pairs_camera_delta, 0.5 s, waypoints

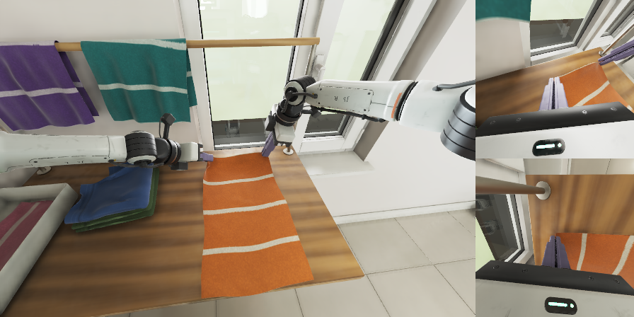R 101 -23 646, -20 55 81, 1 83 -56, 2. L -102 -1 627, 43 8 90, 90 -7 -43, 3. Base. Head 0 42. Camera 467, 0 -74 -67

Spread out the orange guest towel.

R: position x=-3 y=-2 z=+29 rotation rx=+1.8 ry=+2.2 rz=-1.3 grip=-2 | L: position x=-3 y=-1 z=+28 rotation rx=+0.9 ry=-2.7 rz=-2.0 grip=-3 | base forward=+0 left=+0 turn_left=+0.0 | head pan=-0.1 tilt=-0.1
